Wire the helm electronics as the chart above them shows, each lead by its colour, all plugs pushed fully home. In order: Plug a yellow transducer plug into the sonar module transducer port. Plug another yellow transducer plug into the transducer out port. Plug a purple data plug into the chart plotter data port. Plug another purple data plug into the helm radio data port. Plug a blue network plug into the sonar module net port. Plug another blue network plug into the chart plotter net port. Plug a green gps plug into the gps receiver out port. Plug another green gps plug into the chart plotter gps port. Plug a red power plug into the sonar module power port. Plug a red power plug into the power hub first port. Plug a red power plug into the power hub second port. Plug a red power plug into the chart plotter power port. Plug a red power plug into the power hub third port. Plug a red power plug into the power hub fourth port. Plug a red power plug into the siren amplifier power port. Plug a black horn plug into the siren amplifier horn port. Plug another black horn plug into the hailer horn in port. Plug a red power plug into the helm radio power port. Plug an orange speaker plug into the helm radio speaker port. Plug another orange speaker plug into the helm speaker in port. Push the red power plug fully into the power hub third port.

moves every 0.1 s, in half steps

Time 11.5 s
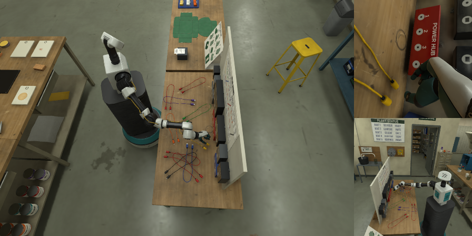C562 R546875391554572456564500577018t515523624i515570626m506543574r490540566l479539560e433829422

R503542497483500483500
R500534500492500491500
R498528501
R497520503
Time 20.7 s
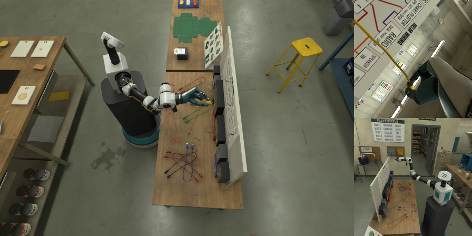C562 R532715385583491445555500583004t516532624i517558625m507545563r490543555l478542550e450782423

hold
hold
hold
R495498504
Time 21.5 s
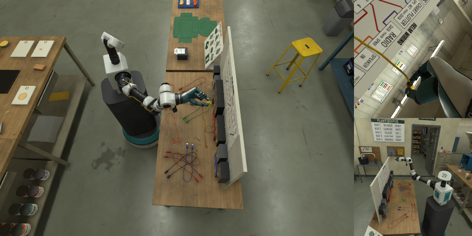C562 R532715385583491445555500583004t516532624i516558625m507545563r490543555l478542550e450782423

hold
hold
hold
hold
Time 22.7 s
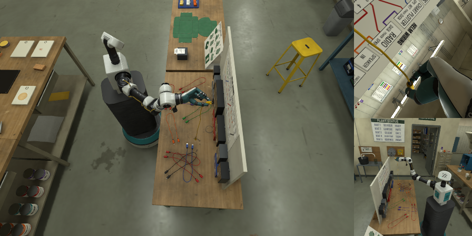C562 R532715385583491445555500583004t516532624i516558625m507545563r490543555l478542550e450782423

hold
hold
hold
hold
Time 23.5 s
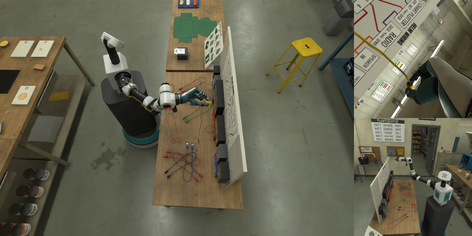C562 R532715385583491445555500583004t516532624i516558625m507545563r490543555l478542550e450782423

hold
hold
hold
hold
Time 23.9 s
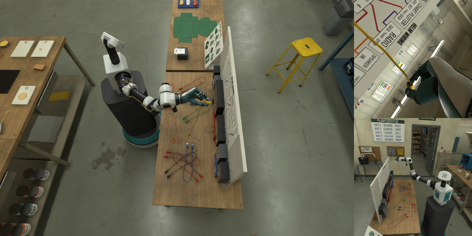C562 R532715385583491445555500583004t516532624i516558625m507545563r490543555l478542550e450782423

hold
hold
hold
Rt501516495
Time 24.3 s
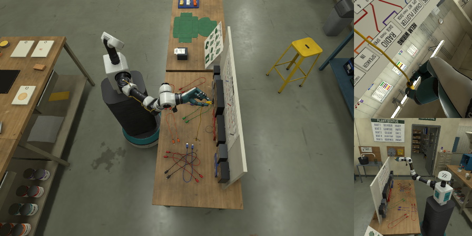C562 R532715385583491445555500583004t516532624i516558625m507545563r490543555l478542550e450782423

hold
hold
hold
hold
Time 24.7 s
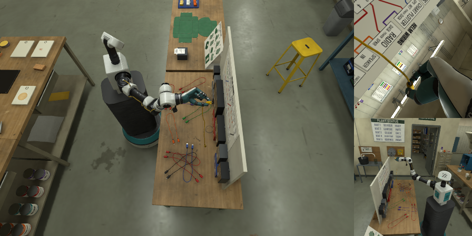C562 R532715385583491445555500583004t516532624i516558625m507545563r490543555l478542550e450782423

hold
hold
hold
B501502500
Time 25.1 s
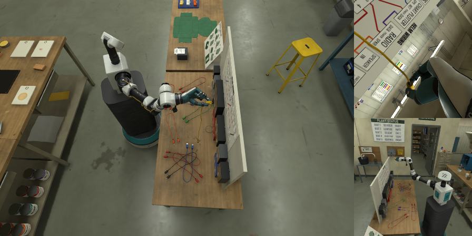C562 R532715385583491445555500583004t516532624i516558625m507545563r490543555l478542550e450782423

B505510500
B511520501
B514525501
B511520501
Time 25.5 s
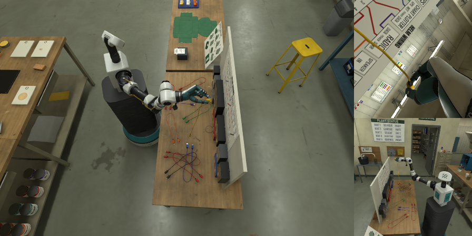C562 R533715392583491445555500584004t516532624i516558625m507545563r490543555l478542550e452782430

hold
hold
hold
hold
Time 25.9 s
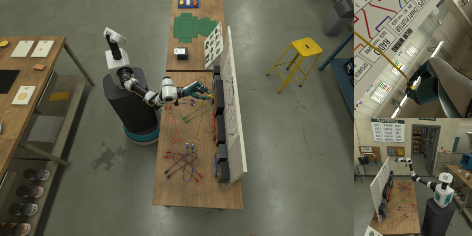C562 R535715396583491445555500583004t516532624i516558625m507545563r490543555l478542550e452782432

hold
hold
hold
hold
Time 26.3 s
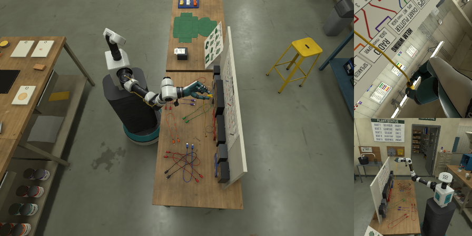C562 R534715396583491445555500584004t516532624i516558625m507545563r490543555l478542550e452782433

hold
hold
hold
hold
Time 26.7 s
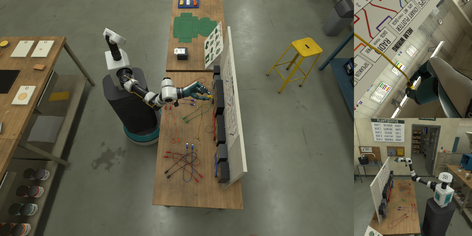C562 R534715395583491445555500583004t516532624i516558625m507545563r490543555l478542550e452782433

hold
hold
R497496503
hold
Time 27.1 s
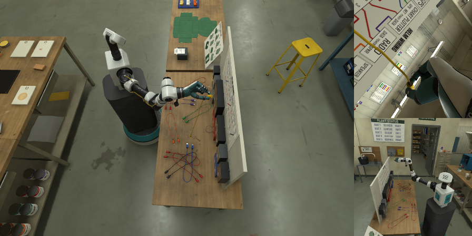C562 R534715396583491445555500584004t516532624i516558625m507545563r490543555l478542550e452782433

hold
hold
hold
hold
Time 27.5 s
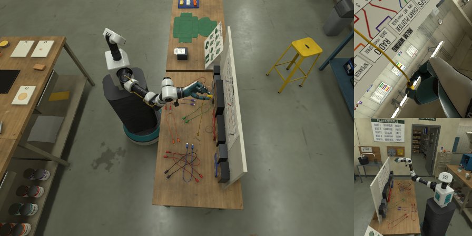C562 R534715395583491445555500584004t516532624i516558625m507545563r490543555l478542550e452782433

hold
hold
hold
hold
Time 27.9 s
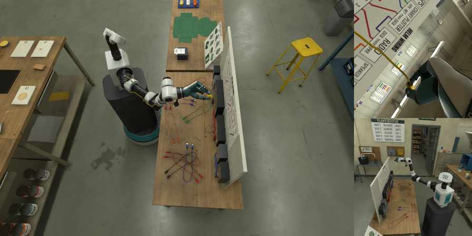C562 R534715395583491445555500584004t516532624i516558625m507545563r490543555l478542550e452782433

hold
hold
hold
hold
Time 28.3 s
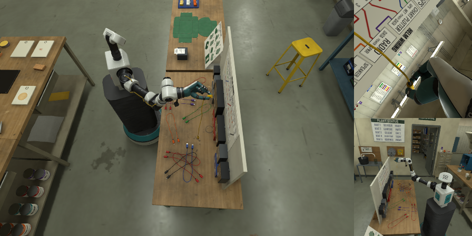C562 R534715395583491445555500584004t516532624i516558625m507545563r490543555l478542550e452782433

hold
hold
hold
hold
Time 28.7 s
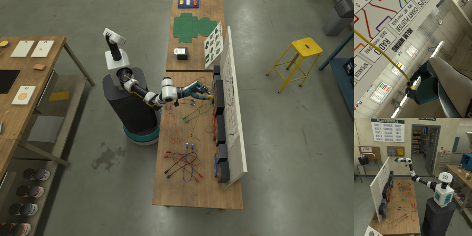C562 R534715395583491445555500584004t516532624i516558625m507545563r490543555l478542550e452782433

hold
hold
hold
R498500507503500503500
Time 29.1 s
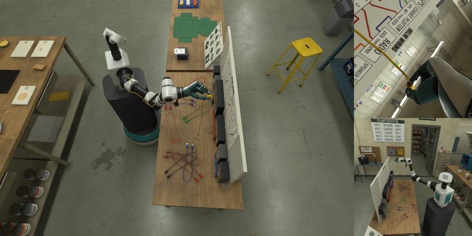C562 R534715395583491445555500584004t516532624i516558625m507545563r490543555l478542550e452782433

R499502508505500506500
R502504512505500509500
R503506510506500511500
R504506512506500511500
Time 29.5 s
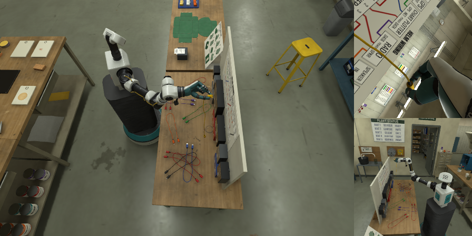C562 R535717397584498445555500584004t516532624i516558625m507545563r490543555l478542550e454781435

R502506512509500511500
R502506512509500511500
R502508512509500511500
R502506512506500511500
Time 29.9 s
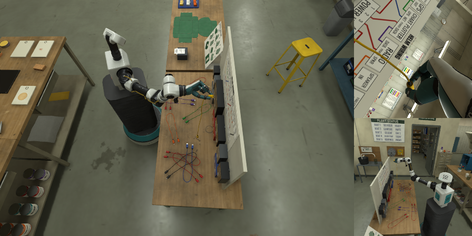C562 R537719399584506445555500584004t516532624i516558625m507545563r490543555l478542550e456778438

R502506512506500511500
R503506513506500511500
R502508512507500512500
R502508512509500511500
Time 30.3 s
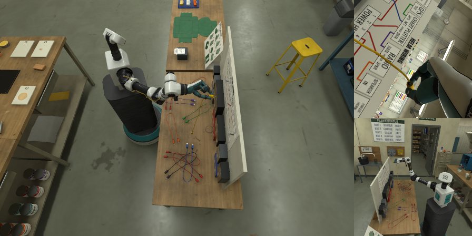C562 R538722401583515446555500584004t516532624i516558625m507545563r490543555l478542550e458775441

R502508512508500509500
R502516512506500511500
R500526510505500509500
R501542507
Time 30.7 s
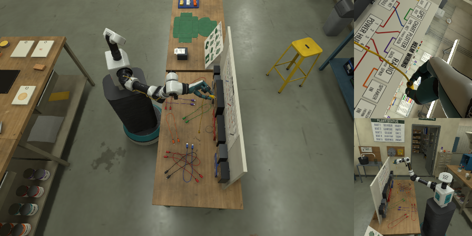C562 R539726403581524447554500584004t516532624i516558625m507545563r490543555l478542550e459775443

R497552503503502503500
R496542501
R496526501i502485495
R495514504
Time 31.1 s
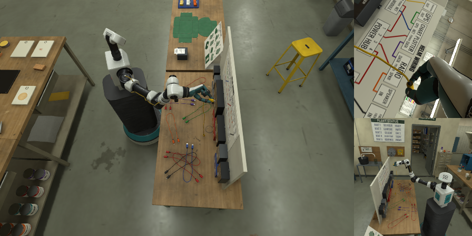C562 R539735402580526446555500583004t516532624i516558626m507545563r490543555l478542550e456785437

R497512505500498500500i502485494
R497510503i502484494
R497510503
R496510501
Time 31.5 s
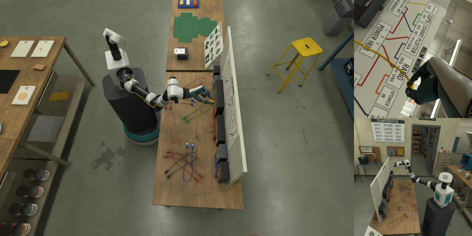C562 R539739403581526447555500584004t516532624i516559626m507545563r490543555l478542550e453788434

R496510501
R497510503
R497508503
R497506503
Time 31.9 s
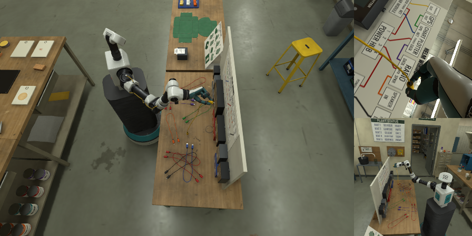C562 R539741403581526447555500584004t516532624i516559626m507545563r490543555l478542550e451791431

R497504503
hold
hold
hold
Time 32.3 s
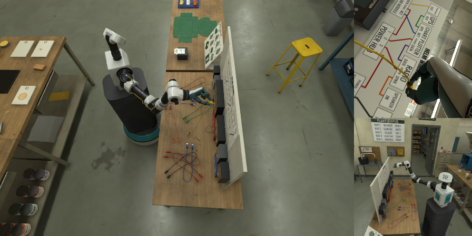C562 R539742403581526447555500584004t516532624i516559626m507545563r490543555l478542550e450792430

hold
R496496501
hold
R494500515498500501500
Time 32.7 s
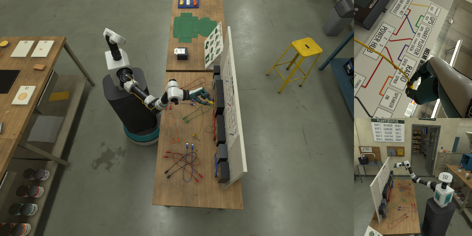C562 R539742403581526447555500584004t516532624i516559626m507545563r490543555l478542550e450792430

R487506551498498507500
R480514590498494510500
R476520617497492512500t500515495
R473526627496492514500t500519493i503481492l501499501
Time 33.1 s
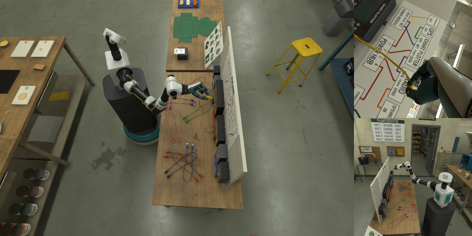C562 R536746418581530449552505585004t516532624i516559626m507545563r490543555l478542550e450796431

R470530629497490512500t501522491i504477490
R469534627499490511500t502526489i505474488
R468542623500490510500t504529487i506471485
R468548620500490510500t505531486i505468483
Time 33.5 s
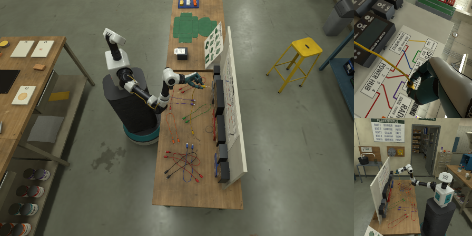C562 R531753443581535454546510588003t513534623i517559626m507545563r490543555l478542551e454804437

R466556617499490508500t506532484i506466481
R465564613500488510500
R465574607500488510500i507467482
R466578602503488510500
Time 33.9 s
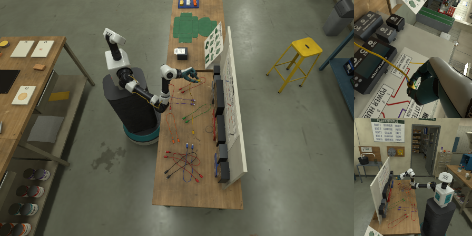C562 R524767465582540459539512591002t513534623i516558626m507545563r490543555l478542551e456815447

R466584599503488510500t506531486i506468483
R465586594506486511500
R467590593506484511500t507531486
R471590592508484509500t506524490i505474488m500501499l500501500
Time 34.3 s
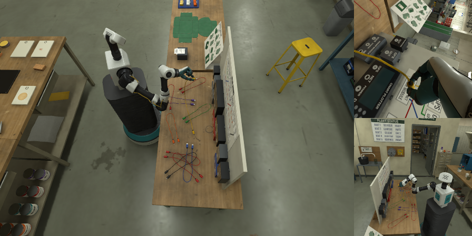C562 R518785484583546469529512595003t514534623i516559626m507545563r490543555l478542551e454831460

R474590592509482511500t505519493i503479491l500501499
R479590592512482511500t504514496i503484494
R483590591512482511500
R489594591513482510500t502515495l500499500
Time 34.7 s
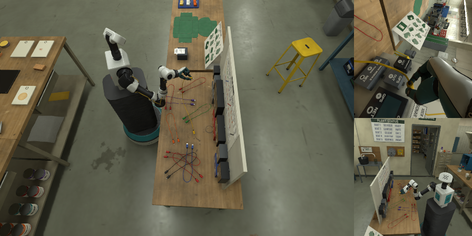C562 R514802501583553481518507598004t516532624i516558625m507546562r490543555l478543550e446847480

R499594591513482510500
R509596588512484511500
R521596583510486510500
R533598576508488509500
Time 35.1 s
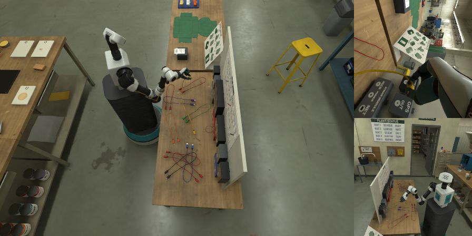C562 R516825521579561497505499600004t516532624i517559626m507546562r490543555l477542550e433856497

R547600565506492508500t502517494i502483493m500499501l501500501
R560600549502496506500t502520492i502479491r500500501
R571602531t502524491i503476489
R577600513498502501500t503528488i506473487
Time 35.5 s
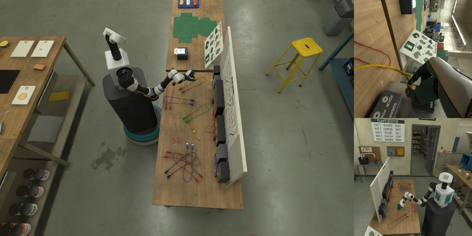C562 R527846532576565501502497600004t516533624i516558625m507545563r490543556l478542551e429858501

R580598495496504501500t503531487i506470485
R574588484494506499500t504533484i506467482
R557566482496506498500
R536540487
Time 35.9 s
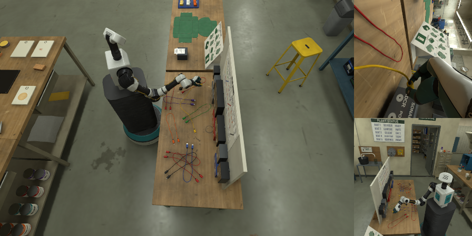C562 R542864530575566497505500600003t516534623i516558625m507545563r490543556l478542551e433856498

R517514492
Rt504531486i506468483r500500499
Rt502523491i504475489m500501499l500501499
Rt502515494i503483493r500501499
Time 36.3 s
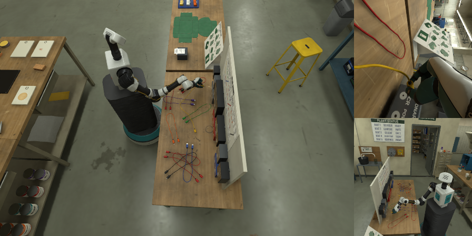C562 R544867529576565496505500600003t516533624i516558626m507545563r490543556l478542551e434856497

Rt501514495i502484494
Ri502484494
Rl501499500
R500496500499500498500
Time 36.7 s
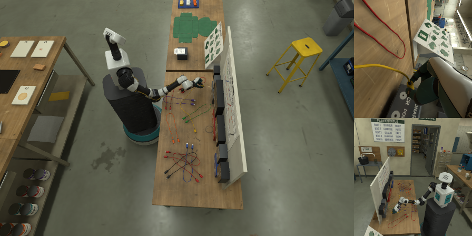C562 R544867528576565496505500600005t516532624i516558625m507546562r490544555l478542550e434856497

hold
hold
hold
R514512502
R531530501
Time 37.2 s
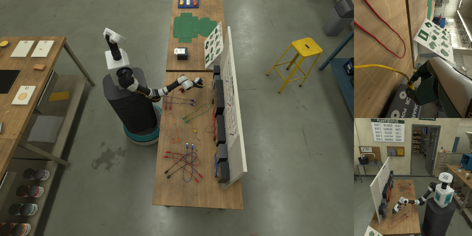C562 R545868528576565496505500600005t516532624i516558625m507546562r490544555l478542550e434856497

R544540501
R544534501t502519493i503481492m500499501r500499500l500500501
R533522499500500500500t503523492i504478491
R520512499t503526490i505475488
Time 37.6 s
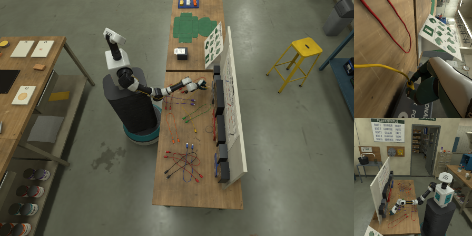C562 R554875528576565496505500600004t516532623i516558625m507545562r490543556l478542551e440851497

Rt503525490i505476489
Rt502516495i503484494m500501499l500500499
R498496501t502515495i503485494m500501500
R498496501l501500500
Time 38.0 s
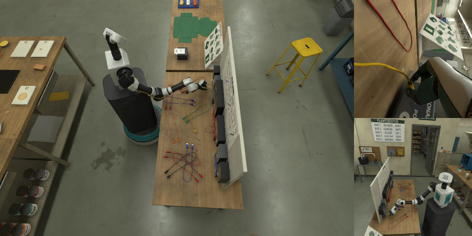C562 R555876528576565496505500600004t516532624i516558625m507545562r490543555l478542550e441851497

hold
R498496501
R503496500500498503500
R507496499500496503500
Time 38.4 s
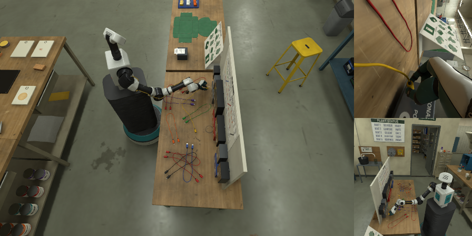C562 R556876528576565496505500600004t516533624i517559625m507546562r490543555l478542551e442850497

R512494498501494504500
R512496498501494504500
R510494500
R506496501
